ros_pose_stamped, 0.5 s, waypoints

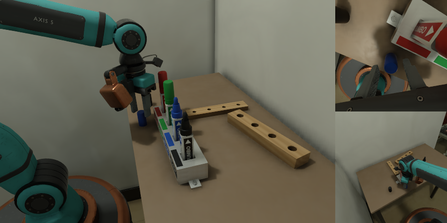R 405 -33 52, 0 0 -100, 50 -87 0, 46. Camera 266 -667 402, 29 82 -49, 92 -38 -9
pose: {position: {x: 0.4047, y: -0.0328, z: 0.0518}, orientation: {x: 0.967, y: 0.256, z: -0.002, w: 0.001}}
gripper: {position: 0.0459}

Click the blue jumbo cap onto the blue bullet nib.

pose: {position: {x: 0.4043, y: -0.0330, z: 0.0392}, orientation: {x: 0.967, y: 0.256, z: -0.001, w: 0.001}}
